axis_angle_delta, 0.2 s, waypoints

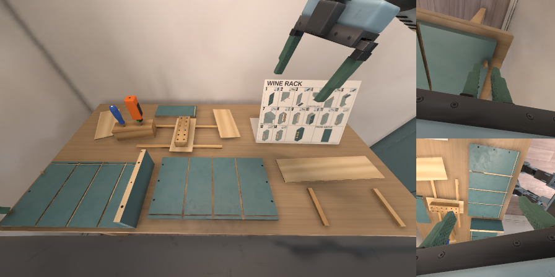R 462 -189 423, -6 17 -98, -94 -35 0, 108. L 296 700 55, 18 0 -98, 0 100 0, 20. Base. Head 0 50. Camera 183 0 566, 64 0 -77, 0 -100 0

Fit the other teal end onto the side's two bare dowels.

right position: 0.0 0.0 0.0
left position: 0.0 0.0 1.2
